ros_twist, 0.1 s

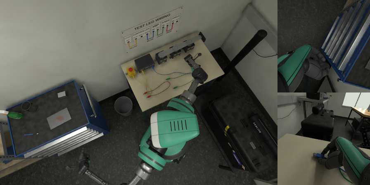R 34 -726 16, -43 -31 -85, -76 64 15, 2, tips 17 34 125, 16 59 126, 6 43 74, -10 40 66, -22 39 60. L 519 458 193, 64 -63 -45, 6 -54 84, 13, tips 15 -27 124, 15 -67 125, 6 -43 74, -10 -40 66, -22 -39 60. Base. Camera 75 167 1620, 22 -23 -95, -84 -54 -6

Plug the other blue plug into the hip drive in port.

right_twist: {linear: {x: 0.000, y: 0.000, z: 0.000}, angular: {x: 0.00, y: 0.00, z: 0.00}}
right_gripper: {position: 0.000}
right_thumb: {thumb_x: 0.010, thumb_y: 0.091, thumb_z: -0.039}
right_index: {index_x: 0.023, index_y: -0.084, index_z: -0.039}
right_middle: {middle_x: 0.000, middle_y: 0.000, middle_z: -0.010}
right_ring: {ring_x: 0.000, ring_y: 0.000, ring_z: -0.010}
right_little: {little_x: 0.000, little_y: 0.000, little_z: 0.000}
left_twist: {linear: {x: 0.000, y: 0.000, z: 0.000}, angular: {x: 0.00, y: 0.00, z: 0.00}}
left_gripper: {position: 0.013}
left_thumb: {thumb_x: 0.000, thumb_y: 0.000, thumb_z: 0.000}
left_index: {index_x: 0.000, index_y: 0.000, index_z: 0.000}
left_middle: {middle_x: 0.000, middle_y: 0.000, middle_z: 0.000}
left_ring: {ring_x: 0.000, ring_y: 0.000, ring_z: 0.000}
left_little: {little_x: 0.000, little_y: 0.000, little_z: 0.000}
cmd_vel: {linear: {x: 0.000, y: 0.000}, angular: {z: 0.00}}
